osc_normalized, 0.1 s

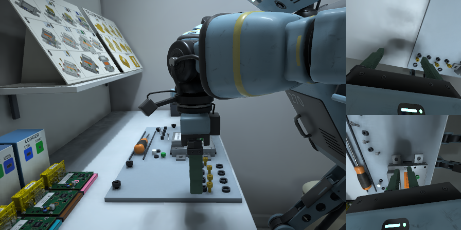R 466 -54 84, 0 0 -100, -98 -20 0, 21. L 447 327 93, 0 0 -100, 1 -100 0, 101. Base. Camera 451 759 308, 8 -97 -23, -100 -7 -4

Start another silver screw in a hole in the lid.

[0.031, -0.022, 0.008, 0.002, 0.000, 0.301, 0.62, 0.000, 0.000, 0.000, 0.000, 0.000, 0.000, -0.83, 0.000, 0.000, 0.000]
